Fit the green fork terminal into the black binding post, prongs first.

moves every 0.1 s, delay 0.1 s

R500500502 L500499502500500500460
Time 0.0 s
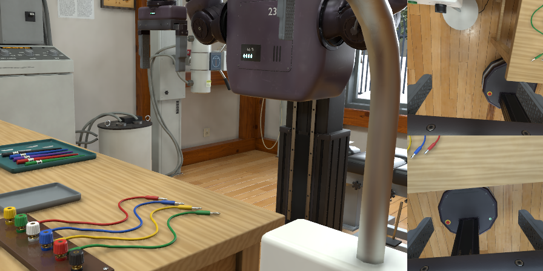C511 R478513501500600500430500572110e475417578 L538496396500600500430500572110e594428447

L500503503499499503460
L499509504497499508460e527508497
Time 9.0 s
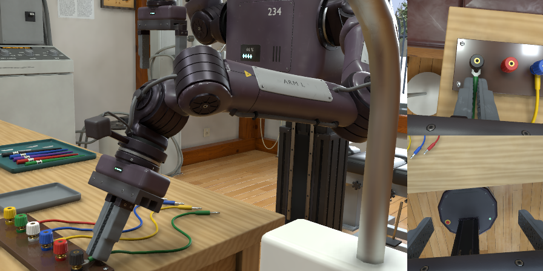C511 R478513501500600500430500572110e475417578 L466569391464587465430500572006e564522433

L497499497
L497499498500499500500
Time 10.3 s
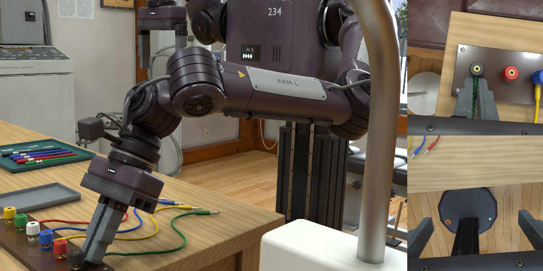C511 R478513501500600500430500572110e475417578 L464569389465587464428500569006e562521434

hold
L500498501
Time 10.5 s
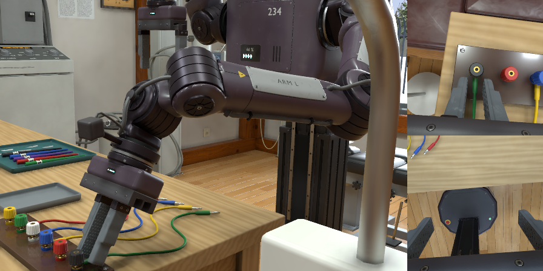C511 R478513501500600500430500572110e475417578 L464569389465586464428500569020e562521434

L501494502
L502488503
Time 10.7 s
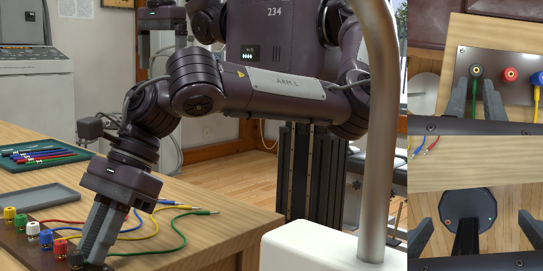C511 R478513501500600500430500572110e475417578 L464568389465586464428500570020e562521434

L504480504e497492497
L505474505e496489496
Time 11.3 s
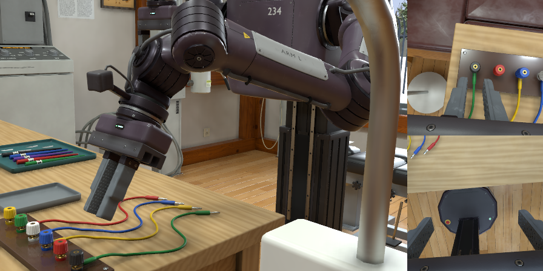C511 R478513501500600500430500572110e475417578 L466554391465586464428500570020e561517432

L503488504
hold
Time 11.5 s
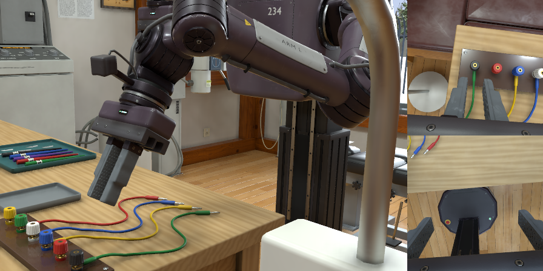C511 R478513501500600500430500572110e475417578 L467549393465586464428500570020e560515432

L501499501
hold
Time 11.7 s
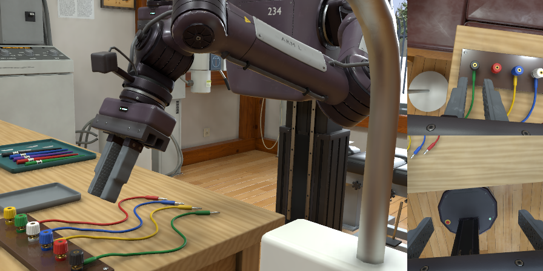C511 R478513501500600500430500572110e475417578 L468549393465586464428500569020e560515432

hold
hold
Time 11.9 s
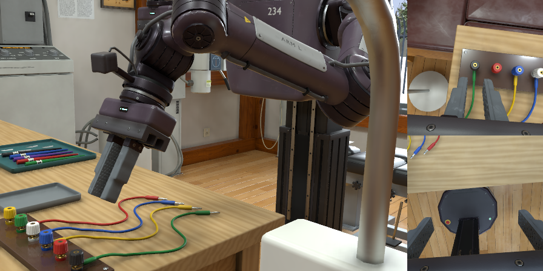C511 R478513501500600500430500572110e475417578 L468549393465586464428500570020e560515432

hold
hold
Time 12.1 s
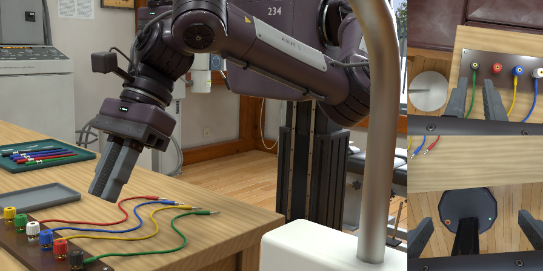C511 R478513501500600500430500572110e475417578 L468549393465586464428500570020e560515432

hold
hold
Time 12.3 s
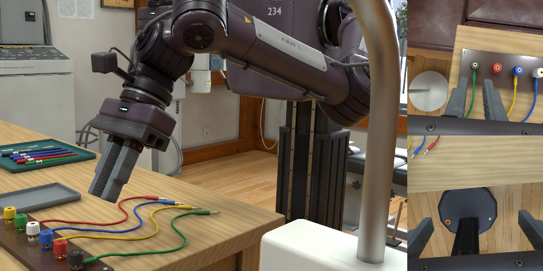C511 R478513501500600500430500572110e475417578 L468549393465586464428500570020e560515432

done
